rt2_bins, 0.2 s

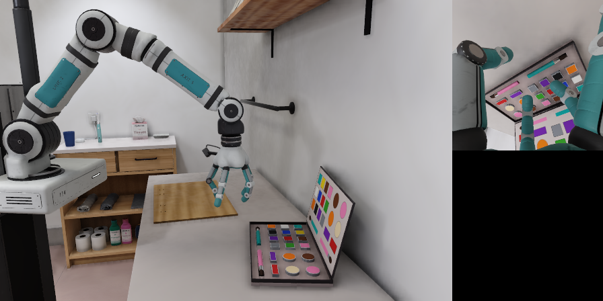R 618 85 147, 1 0 -100, 100 8 1, 69, tips 0 -43 147, 110 -35 132, 25 34 146, -25 34 147, -113 -37 130. Base. Camera 717 -851 474, -12 97 -20, 99 12 -2

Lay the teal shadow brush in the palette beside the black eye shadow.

0 102 124 130 128 128 128 143 128 128 128 129 128 127 128 128 128 128 128 128 128 128 128 128 128 128
